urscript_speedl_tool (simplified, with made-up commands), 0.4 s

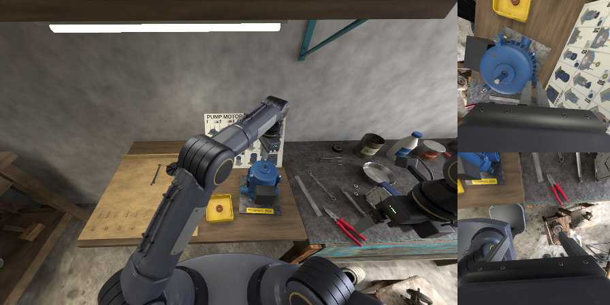R 372 404 133, 0 100 0, 100 0 3, 104. L 148 499 457, 0 100 0, -28 0 96, 9. Base. Camera 1575, 0 73 69, 100 0 0

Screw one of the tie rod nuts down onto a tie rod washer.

right: speedl(in_tool([0.000, 0.000, 0.000, 0.00, 0.00, 0.00]), a=5)
right: rq_move(14)
left: speedl(in_tool([0.001, 0.001, 0.002, 0.00, -0.02, 1.73]), a=5)
left: rq_move(245)
set_base([0.000, 0.000, 0.000])
